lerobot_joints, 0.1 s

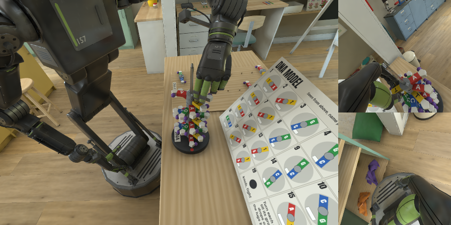R joints -34 18 -17 75 69 -20 39, 121 -144 545, 10 87 -48, 43 -47 -77, 96, tips 15 -12 123, 21 106 124, 4 106 125, -13 107 122, -28 104 102. L joints 94 27 -98 85 116 -50 -27, 501 -6 1023, -8 -6 -100, -23 97 -4, 13, tips 15 -32 124, 24 -60 126, 7 -60 125, -10 -43 56, -22 -42 51. Torso joints 461. Base. Camera 620 -331 1307, -41 57 -71, 85 52 -8
{"right_j1.pos": -34.0, "right_j2.pos": 18.0, "right_j3.pos": -16.6, "right_j4.pos": 75.1, "right_j5.pos": 69.0, "right_j6.pos": -19.5, "right_j7.pos": 39.4, "right_grip.pos": 100, "right_thumb_x.pos": 15.0, "right_thumb_y.pos": -12.1, "right_thumb_z.pos": 123.1, "right_index_x.pos": 21.1, "right_index_y.pos": 105.7, "right_index_z.pos": 124.2, "right_middle_x.pos": 4.0, "right_middle_y.pos": 106.3, "right_middle_z.pos": 125.3, "right_ring_x.pos": -12.5, "right_ring_y.pos": 106.7, "right_ring_z.pos": 121.6, "right_little_x.pos": -28.1, "right_little_y.pos": 104.4, "right_little_z.pos": 102.2, "left_j1.pos": 94.5, "left_j2.pos": 27.0, "left_j3.pos": -98.1, "left_j4.pos": 84.6, "left_j5.pos": 116.3, "left_j6.pos": -49.7, "left_j7.pos": -27.1, "left_grip.pos": 14, "left_thumb_x.pos": 15.4, "left_thumb_y.pos": -31.8, "left_thumb_z.pos": 124.0, "left_index_x.pos": 23.8, "left_index_y.pos": -60.1, "left_index_z.pos": 125.9, "left_middle_x.pos": 6.8, "left_middle_y.pos": -59.8, "left_middle_z.pos": 125.4, "left_ring_x.pos": -10.3, "left_ring_y.pos": -42.9, "left_ring_z.pos": 55.6, "left_little_x.pos": -22.1, "left_little_y.pos": -41.9, "left_little_z.pos": 51.1, "t1.pos": 461.3, "forward.pos": 0.0, "left.pos": 0.0, "turn_left.pos": 0.0}

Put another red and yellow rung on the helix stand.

{"right_j1.pos": -34.1, "right_j2.pos": 18.0, "right_j3.pos": -16.5, "right_j4.pos": 75.1, "right_j5.pos": 68.9, "right_j6.pos": -19.5, "right_j7.pos": 39.5, "right_grip.pos": 100, "right_thumb_x.pos": 14.9, "right_thumb_y.pos": -12.0, "right_thumb_z.pos": 123.1, "right_index_x.pos": 21.1, "right_index_y.pos": 105.6, "right_index_z.pos": 124.2, "right_middle_x.pos": 3.9, "right_middle_y.pos": 106.3, "right_middle_z.pos": 125.3, "right_ring_x.pos": -12.6, "right_ring_y.pos": 106.7, "right_ring_z.pos": 121.6, "right_little_x.pos": -28.2, "right_little_y.pos": 104.3, "right_little_z.pos": 102.2, "left_j1.pos": 94.4, "left_j2.pos": 27.0, "left_j3.pos": -98.1, "left_j4.pos": 84.6, "left_j5.pos": 116.3, "left_j6.pos": -49.7, "left_j7.pos": -27.2, "left_grip.pos": 20, "left_thumb_x.pos": 15.3, "left_thumb_y.pos": -29.5, "left_thumb_z.pos": 123.9, "left_index_x.pos": 23.7, "left_index_y.pos": -63.8, "left_index_z.pos": 125.7, "left_middle_x.pos": 6.6, "left_middle_y.pos": -63.6, "left_middle_z.pos": 125.3, "left_ring_x.pos": -10.6, "left_ring_y.pos": -42.3, "left_ring_z.pos": 55.7, "left_little_x.pos": -21.7, "left_little_y.pos": -42.0, "left_little_z.pos": 51.3, "t1.pos": 461.3, "forward.pos": 0.0, "left.pos": -0.1, "turn_left.pos": 0.0}
